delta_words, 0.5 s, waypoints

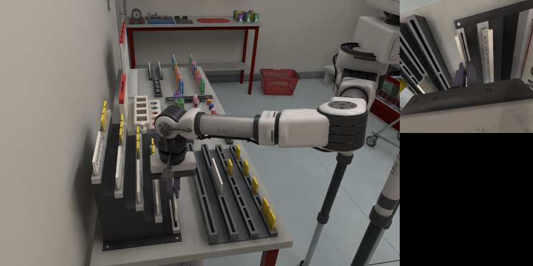R -57 573 627, 0 100 1, -98 0 -18, 5. Base. Camera 656, 1 52 86, 100 -3 0

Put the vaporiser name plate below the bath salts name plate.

R left 1 down 14 away 1 tipaway 0 close 5 B500500500
